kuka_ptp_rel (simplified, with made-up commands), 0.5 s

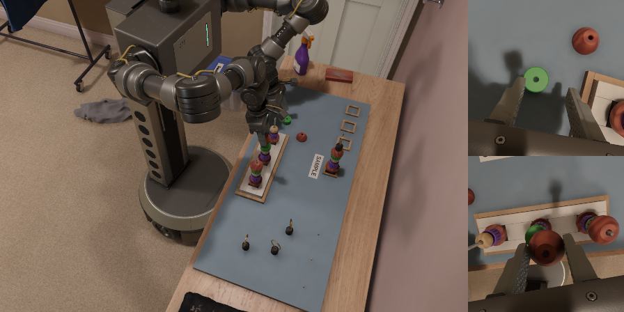R joints 117 18 -109 120 -68 5 -4, 480 -108 202, 21 5 -98, 26 -97 0, 41. L joints 107 1 -127 130 -70 -25 50, 445 130 78, 41 10 -91, 24 -97 0, 49. Torso joints 749. Camera 825 -878 1236, -31 51 -81, 86 52 0

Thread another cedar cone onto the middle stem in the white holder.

R: PTP_REL {A1 0.45, A2 -1.91, A3 1.50, A4 3.18, A5 -0.43, A6 -0.25, A7 5.16}
R: GRIP(33.7)
L: PTP_REL {A1 -0.73, A2 3.17, A3 -0.87, A4 -0.71, A5 0.88, A6 -1.09, A7 -3.05}
